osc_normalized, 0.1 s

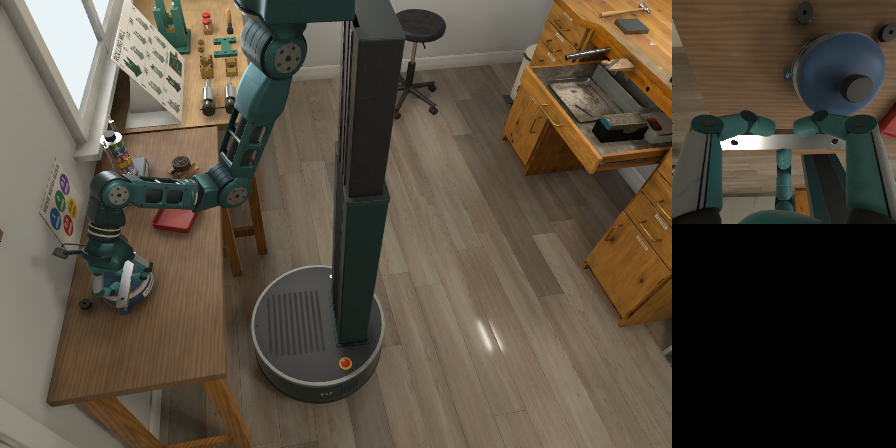R 466 243 143, 2 1 -100, -50 -86 -2, 27, tips 0 -20 135, 17 10 135, -22 13 136. Base. Camera 83 871 1048, -10 -63 -77, -99 13 2

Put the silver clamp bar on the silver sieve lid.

[0.026, -0.129, 0.049, 0.010, -0.009, -0.024, 0.84, 0.000, 0.000, 0.000, 0.000, 0.000, 0.000, 0.000, 0.000, 0.000, 0.000, 0.000, 0.000]
